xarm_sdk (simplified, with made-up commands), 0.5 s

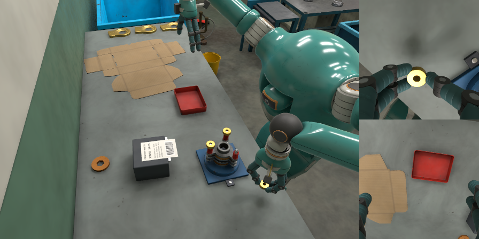R 400 -259 272, 0 0 -100, 0 100 0, 126, tips 0 -75 146, 12 74 147, -12 74 147. L 389 270 50, 1 1 -100, 61 -79 0, 16, tips 0 16 145, 12 -17 146, -12 -18 146. Base. Camera 772 549 715, -27 -66 -70, -92 40 -1
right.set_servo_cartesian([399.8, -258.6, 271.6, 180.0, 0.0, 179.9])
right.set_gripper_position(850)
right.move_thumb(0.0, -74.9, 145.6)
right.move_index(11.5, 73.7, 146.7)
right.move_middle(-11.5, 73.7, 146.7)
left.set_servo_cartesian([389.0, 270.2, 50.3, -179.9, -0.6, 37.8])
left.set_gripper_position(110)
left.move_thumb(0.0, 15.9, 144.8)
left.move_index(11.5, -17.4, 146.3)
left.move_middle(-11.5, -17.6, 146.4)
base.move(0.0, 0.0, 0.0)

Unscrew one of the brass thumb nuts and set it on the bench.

right.set_servo_cartesian([400.0, -258.7, 271.7, 180.0, 0.0, 179.9])
left.set_servo_cartesian([389.0, 270.3, 19.0, -180.0, -0.6, 37.1])
left.set_gripper_position(19)
left.move_thumb(0.0, 14.0, 143.8)
left.move_index(11.5, -15.9, 145.8)
left.move_middle(-11.5, -16.1, 145.9)
base.move(-0.1, -0.1, 0.0)
